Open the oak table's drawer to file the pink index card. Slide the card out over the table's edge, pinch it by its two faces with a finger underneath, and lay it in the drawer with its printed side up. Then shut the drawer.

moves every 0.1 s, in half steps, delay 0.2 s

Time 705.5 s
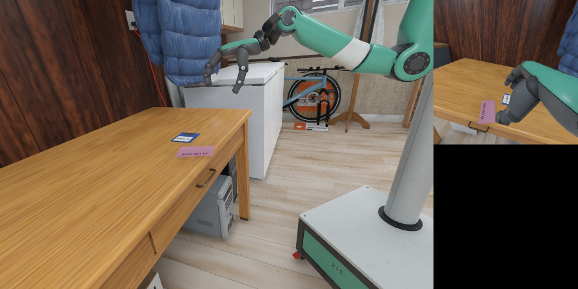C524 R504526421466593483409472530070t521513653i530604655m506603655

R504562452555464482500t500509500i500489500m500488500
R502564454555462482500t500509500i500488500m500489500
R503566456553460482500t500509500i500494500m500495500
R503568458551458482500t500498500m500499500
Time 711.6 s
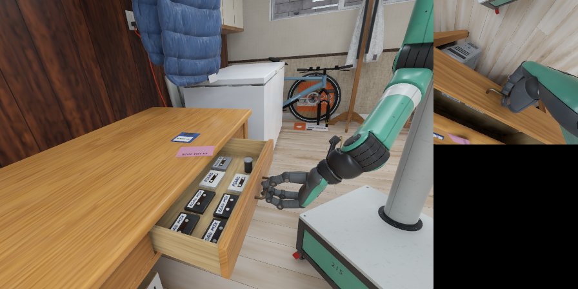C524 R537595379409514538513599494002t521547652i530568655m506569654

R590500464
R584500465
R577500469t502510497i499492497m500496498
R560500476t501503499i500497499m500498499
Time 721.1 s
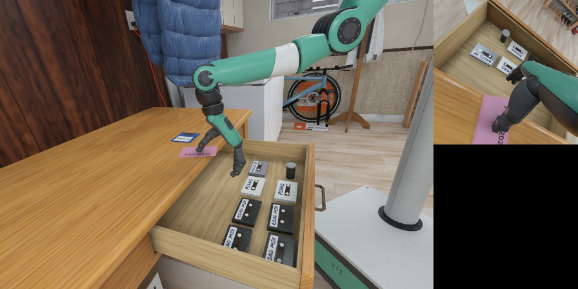C524 R495579404457588518581547465119t522488651i530630653m506630654

R521504491
hold
hold
hold
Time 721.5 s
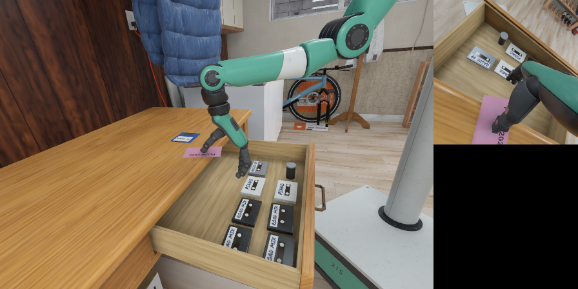C524 R499579403457588518581547465119t522488652i530630653m506630654

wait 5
Rt499504500
hold
hold
hold
Rt500503501
hold
hold
hold
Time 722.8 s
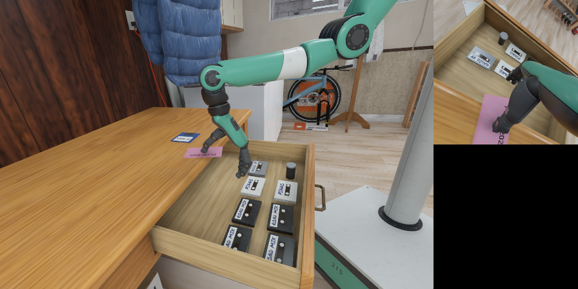C524 R499579403457588518581547465119t521488651i530630653m506630654

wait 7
R502498502
R502492502
R500486500
R500482500t500511503i500497501m500497500
R500482500501498506500t500514502i500492501m500491500
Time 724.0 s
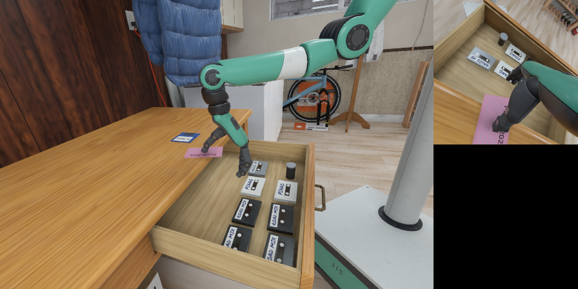C524 R499578403458589518582546465119t522490652i530630653m506630654

R502486502503496512500t500515501i500489501m500488500
R503492503507492521500i500488500m500488500
R501500506508490529500t500508499i500489500m500488500
R503504505509490533500t500510499i500489500m500488500
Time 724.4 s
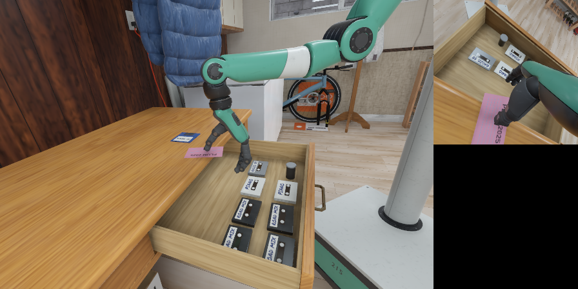C524 R499574403452586518579552468094t522506654i530620655m506620654

R501504506507490533500t500511500i500489500m500488500
R501504506507490533500t500511500i500489500m500488500
R502504508509490533500t500509500i500489500m500488500
R504504507509490533500t500508500i500488500m500488500
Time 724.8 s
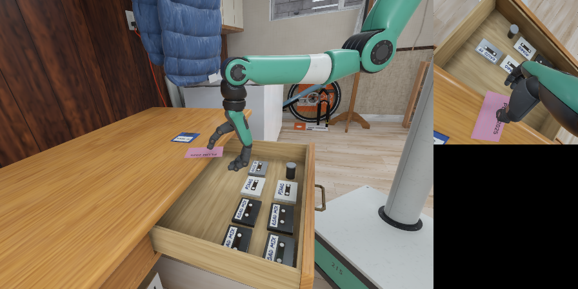C524 R498574405431570518567571477068t522517653i530605655m506605654

R503504505507490533500t500508500i500488500m500488500
R501504506507490533500t500508500i500487500m500488500
R501504506509488533500t500509500i500487500m500488500
R502506508509488533500t500509500i500494500m500495500
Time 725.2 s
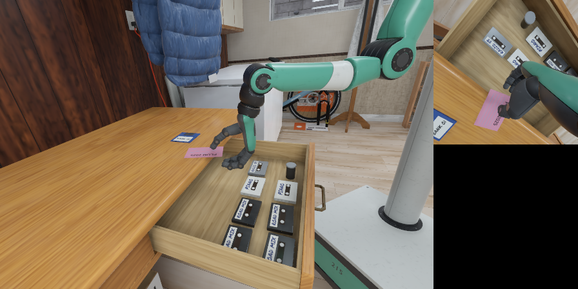C524 R498574406415550516548586486043t522527653i530591655m506589654

R502506508507490533500t500503500i500494500m499495500
R501506506506492529500t500503500
R501504504508492525500t500501500m500499500
R500504502505494515500t500507498i500494498m500498499
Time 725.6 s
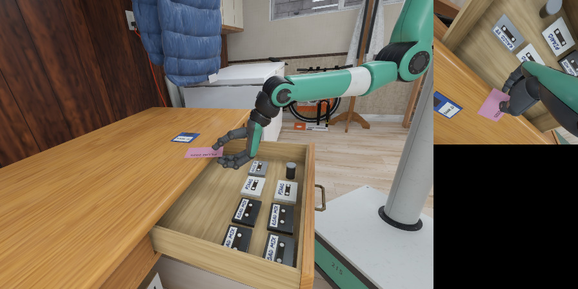C524 R497574408404527511527596495025t522535653i530580655m506580655

R500502502501498506500t500501500i500499500m500499500
Rt500501500
hold
Ri500501500
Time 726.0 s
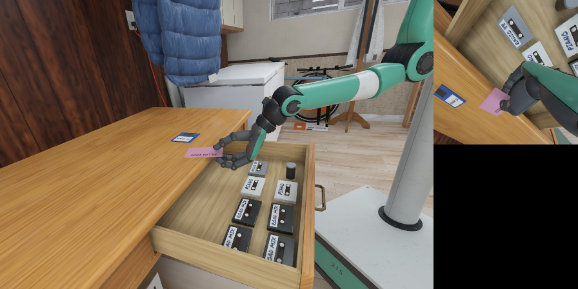C524 R497574408402518509518598499019t522538653i530576654m506578654

hold
R502500500t500502500i500497500m500497500
R505500503i500497500m500499500
R508500508t500506498i500495498m500498499
Rt500501500i500498500m500499500
R500500502500500502500t500504499i500497499m500498499
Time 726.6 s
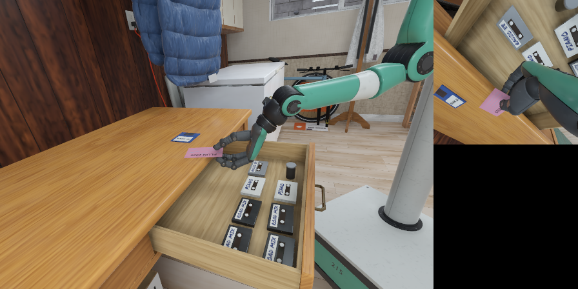C524 R498574409402518509518598499016t522540653i530575655m506577654

Rt501508498i500495499m500497499
Rt500499500i500499500m500499500
Rt499500501i500498501m500497501
Rt499498502m500497501
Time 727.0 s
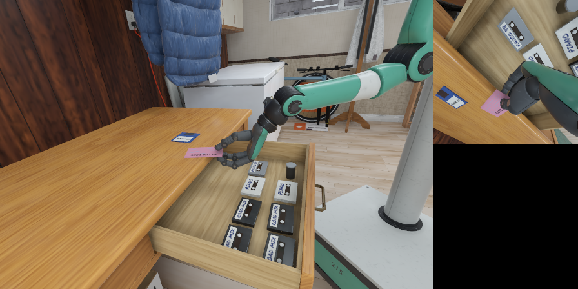C524 R498574409402517509517599499006t522546651i530570653m506574653

Ri500496500m500496500
Rt500503500i500495500m500495500
Rt500505500i500495500m500495500
Rm500495500
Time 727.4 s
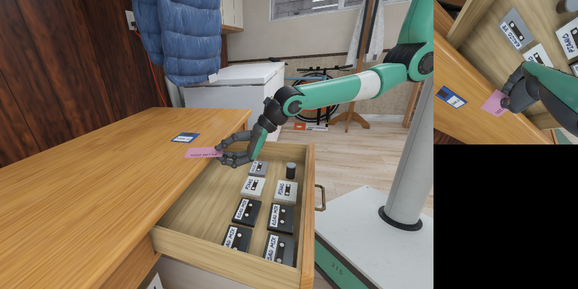C524 R498574409402517509517599499004t521544653i530568655m506570654

Rt500500499i500499500m501500500
Rt500505498i500496498m500500499
Rt501510496i499492496m500498498
R504498499t501513496i499491496m500496498
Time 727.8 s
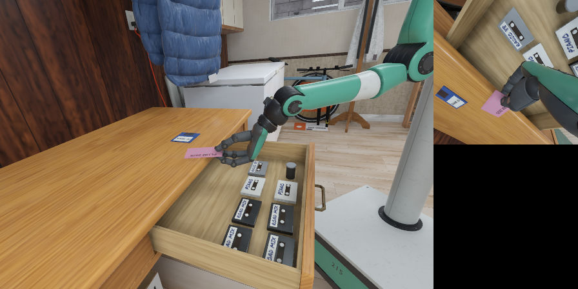C524 R498574409402517509517599499001t521546653i530566655m506567655

R519486494i499492497
R537474484500500498500
R559476473499504496500
R576482465499508496500
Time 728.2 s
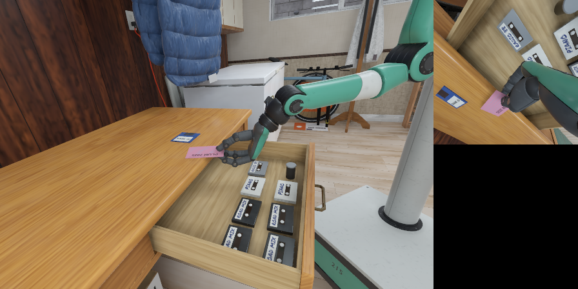C524 R501572408402517509517598499000t521547652i529565654m506567654

R587488460499508496500
R586494461498508492500
R572504466497512484500
R553514472495514477500
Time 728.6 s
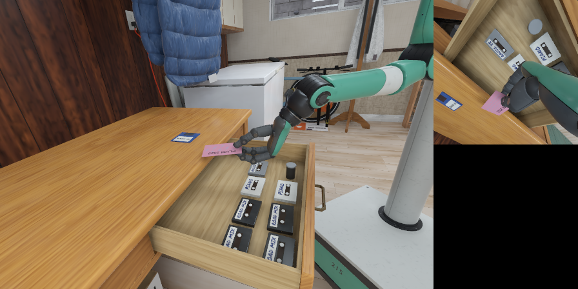C524 R519569400403522514521598497000t521547652i529565654m506567654

R525524484494514471500
R497528497493514469500
R469532509491514467500
R451536517491514469500
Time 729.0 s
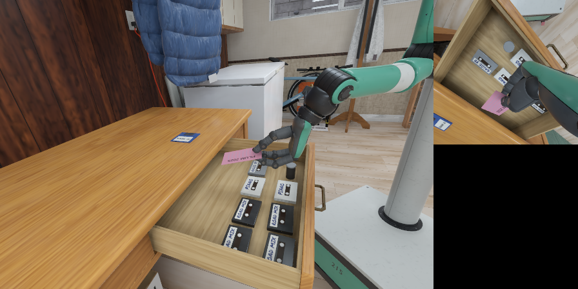C524 R528573396411539522538592490000t521547652i529565654m506567654

R434532525493512479500
R421526532495510489500
R416524535498508492500
R419524534499508494500
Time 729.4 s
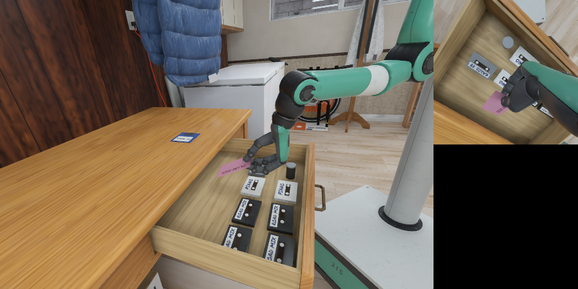C524 R517581401422556528553583481000t521547652i529565654m506567654

R433522529497506495500
R447520522497504497500
R462518514
R474518510
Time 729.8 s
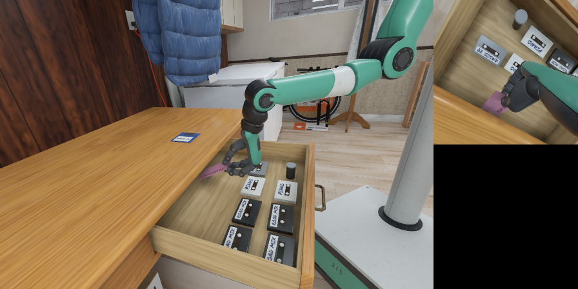C524 R500587408426560531555580477000t521547652i529565654m506567654

R487510505500500500500
hold
hold
hold
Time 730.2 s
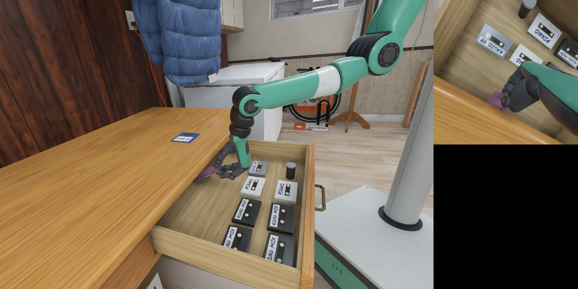C524 R495590410426560531555580476000t521547652i529565654m506567654

R502508500496500493500t501509497i500494498m500498499
R503516497495500485500t500503499i500498499m500499499
R505520497491500477500t500499500i500501500m500501500
R509520496487500470500t500499500m500501500
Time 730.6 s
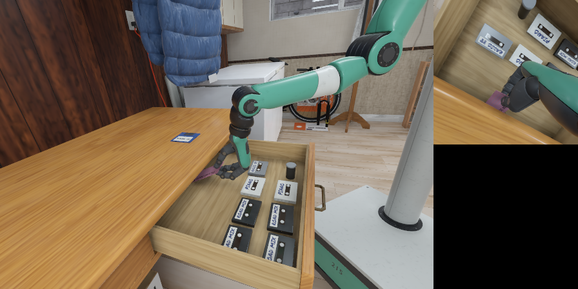C524 R496592409430565530560576475000t521547652i529565654m506567654

R512516497484500467500t500498500i500501500m500502500
R511510495484500467500t500498500i500502500m500502500
R515504493487500468500t500494500i500507500m500507500
R517500492487500470500t501493500i500510499m500508500
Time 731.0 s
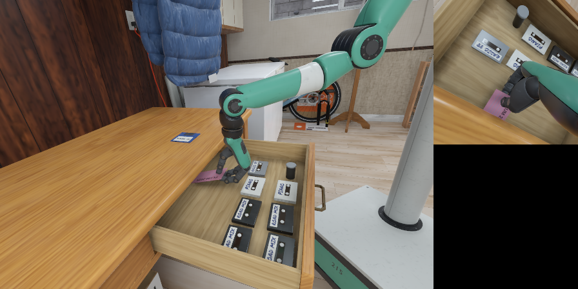C524 R499596408444580523573560469004t521544653i529568655m506569654

R521492491491500477500t501493500i500509499
R525480490495500487500t500497500i500504500m500502500
R528466488499500496500t500494501i500506501m500506501
R530454487501500506500t500496501i500505501
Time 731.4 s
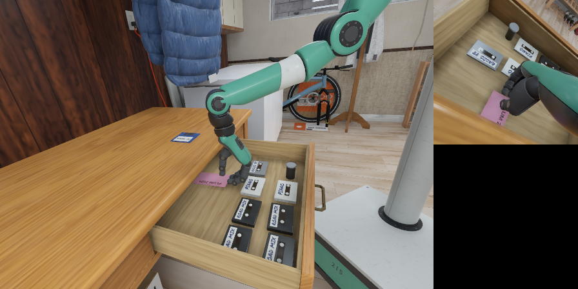C524 R504596406460590517583543465020t521537653i529578654m506577654

R537446484505500511500m500505500
R546440477507500515500t500499500
R555442469508502519500t500499500i500502500m500502500
R569450460511502522500
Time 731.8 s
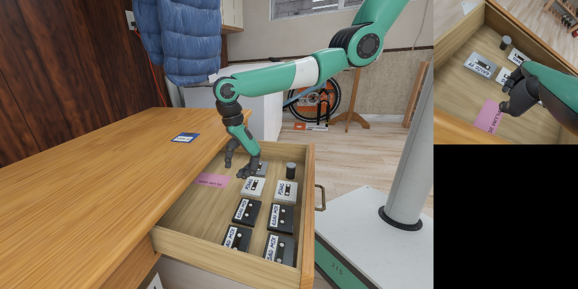C524 R513583402455587519580549466029t521533654i530583655m506583654

R580460454511500524500t500499500
R586470446511500524500
R586478444511500522500
R586480444509500523500
